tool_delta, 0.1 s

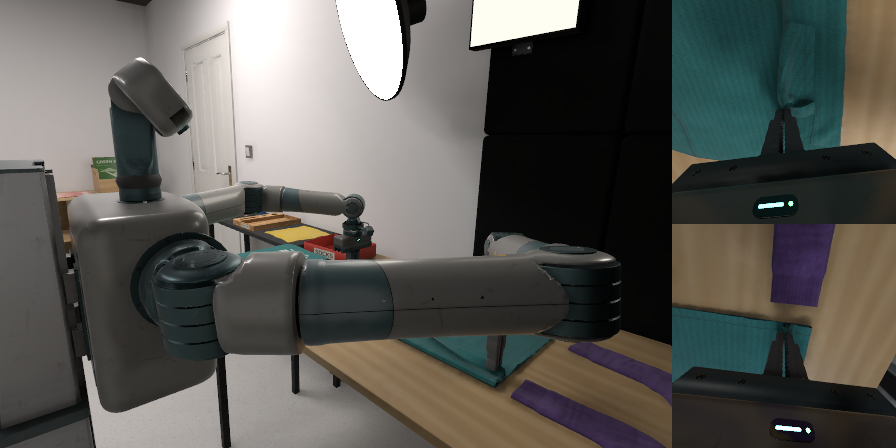R 349 482 745, 0 100 0, -76 0 -65, 5. L 56 471 1186, 0 100 0, -76 0 -65, 4. Base. Camera 512, 0 22 97, 100 0 0

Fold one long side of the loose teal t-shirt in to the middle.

R500497506500500500501 L500493515501500500501
